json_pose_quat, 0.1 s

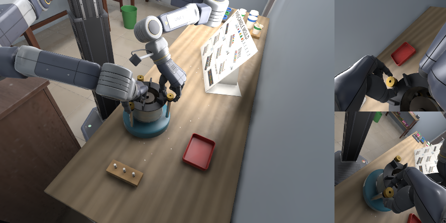R 460 -60 168, 0 0 -100, -71 70 0, 15, tips 14 26 124, 16 68 125, 7 45 63, -10 43 56, -22 42 51. L 490 84 168, -1 0 -100, -91 -42 0, 16, tips 15 -25 124, 15 -67 126, 7 -45 63, -10 -43 56, -22 -42 51. Base. Camera 847 -221 649, -48 41 -77, 55 83 10
{"right": {"position": [0.460, -0.060, 0.168], "rotation": [0.000, 0.386, -0.923, 0.000], "gripper": 0.015, "thumb": [0.014, 0.026, 0.124], "index": [0.016, 0.068, 0.125], "middle": [0.007, 0.045, 0.063], "ring": [-0.010, 0.043, 0.056], "little": [-0.022, 0.042, 0.051]}, "left": {"position": [0.490, 0.084, 0.168], "rotation": [0.001, -0.844, 0.537, 0.004], "gripper": 0.016, "thumb": [0.015, -0.025, 0.124], "index": [0.015, -0.067, 0.126], "middle": [0.007, -0.045, 0.063], "ring": [-0.010, -0.043, 0.056], "little": [-0.022, -0.042, 0.051]}, "base": [0.000, 0.000, 0.000]}

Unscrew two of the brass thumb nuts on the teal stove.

{"right": {"position": [0.461, -0.061, 0.167], "rotation": [0.001, 0.228, -0.974, 0.000], "gripper": 0.018, "thumb": [0.014, 0.025, 0.124], "index": [0.016, 0.069, 0.125], "middle": [0.007, 0.044, 0.063], "little": [-0.021, 0.041, 0.051]}, "left": {"position": [0.491, 0.085, 0.169], "rotation": [-0.001, -0.747, 0.665, 0.000], "gripper": 0.021, "thumb": [0.015, -0.023, 0.124], "index": [0.015, -0.071, 0.125], "middle": [0.007, -0.044, 0.070], "ring": [-0.010, -0.040, 0.059], "little": [-0.021, -0.039, 0.054]}}
